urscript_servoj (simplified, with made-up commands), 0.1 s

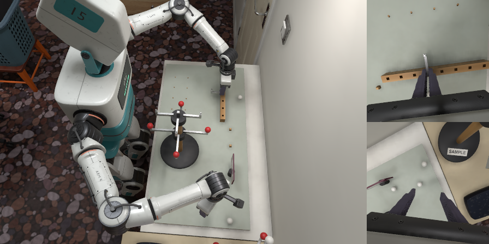R joints 109 60 -111 87 -80 87 -120, 493 -388 158, 0 0 -100, -56 -83 0, 76. L joints 103 28 -126 75 -69 65 38, 553 216 58, 0 0 -100, 1 100 0, 7. Torso joints 379. Base. Camera 414 -648 1235, -4 50 -87, 100 6 0
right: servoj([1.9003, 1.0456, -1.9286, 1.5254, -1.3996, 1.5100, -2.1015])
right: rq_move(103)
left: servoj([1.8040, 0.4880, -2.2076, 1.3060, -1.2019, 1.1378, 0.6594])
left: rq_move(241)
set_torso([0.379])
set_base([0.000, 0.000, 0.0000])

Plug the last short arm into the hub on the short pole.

left: servoj([1.8391, 0.4978, -2.1948, 1.3180, -1.1898, 1.1738, 0.6586])
left: rq_move(255)
set_base([0.000, 0.000, 0.0003])
